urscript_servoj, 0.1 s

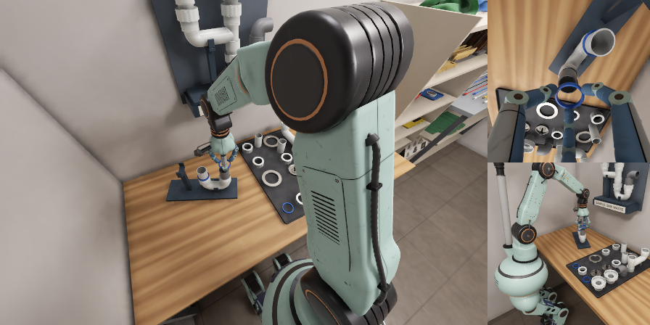R joints -5 16 104 -1 51 24, 449 44 192, -1 1 -100, 95 -32 -1, 44, tips 0 -29 147, 26 16 146, -27 16 147. Torso joints 246. Base. Camera 42 174 708, 56 -30 -78, -47 -88 0
servoj([-0.0928, 0.2794, 1.8153, -0.0109, 0.8949, 0.4242])
rq_move(176)
set_thumb([0.000, -0.029, 0.147])
set_index([0.026, 0.016, 0.146])
set_middle([-0.027, 0.016, 0.147])
set_torso([0.246])
set_base([0.000, 0.000, 0.0000])

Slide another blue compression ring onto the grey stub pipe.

servoj([-0.0609, 0.2753, 1.8522, 0.0883, 0.8485, 0.3222])
rq_move(202)
set_thumb([0.000, -0.025, 0.146])
set_index([0.023, 0.013, 0.145])
set_middle([-0.023, 0.013, 0.146])
